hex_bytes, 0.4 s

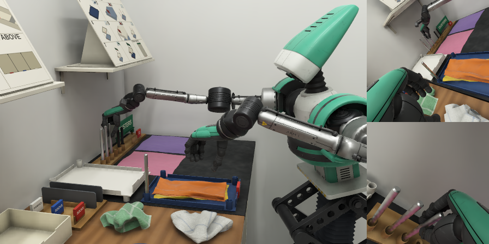R -310 429 1482, -14 99 5, -94 -15 30, 4, tips 14 35 124, 24 54 126, 6 55 125, -10 40 61, -21 39 55. L 62 347 926, -15 97 20, 62 25 -75, 41, tips 15 -19 124, 21 -75 125, 4 -75 125, -13 -75 122, -28 -77 110. Base. Camera 556, 0 25 97, 100 0 0

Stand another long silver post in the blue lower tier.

80281778F800800800FFF8008008008008008008008008007F68127E4800800800800800800800800800919800800800800800800800800800800800800800800800800800800
